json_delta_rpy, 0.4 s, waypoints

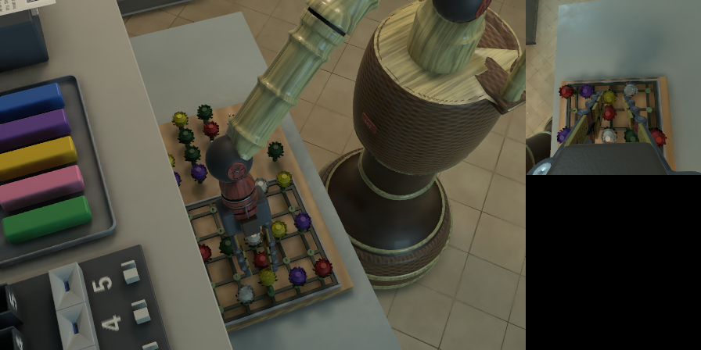R 688 247 144, -2 36 -93, 98 -17 -8, 38. Camera 941 636 1272, -28 -43 -86, -86 51 2

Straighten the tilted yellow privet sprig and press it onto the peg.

{"arm": {"position": {"x": -10.4, "y": -3.1, "z": -18.7}, "rotation": {"roll": 4.7, "pitch": 0.6, "yaw": 0.0}}}
